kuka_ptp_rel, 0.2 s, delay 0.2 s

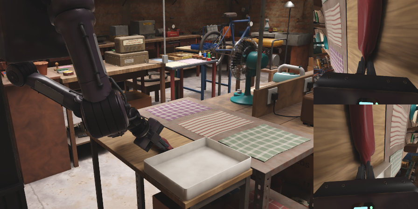R joints 2 26 -63 91 39 -42 -55, 440 -91 34, 70 -1 -71, 71 0 70, 3. L joints -2 24 -57 91 36 -38 -59, 441 95 32, 71 -1 -70, -70 0 -71, 4. Torso joints 941. Base. Camera -176 -902 526, 56 77 -30, 80 -59 -3

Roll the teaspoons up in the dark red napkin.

R: PTP_REL {A1 -0.71, A2 -0.03, A3 -0.77, A4 -0.10, A5 1.26, A6 0.66, A7 -0.29}
R: GRIP(0.3)
L: PTP_REL {A1 -0.89, A2 0.32, A3 -0.60, A4 0.22, A5 1.06, A6 0.70, A7 -0.16}
L: GRIP(6.6)
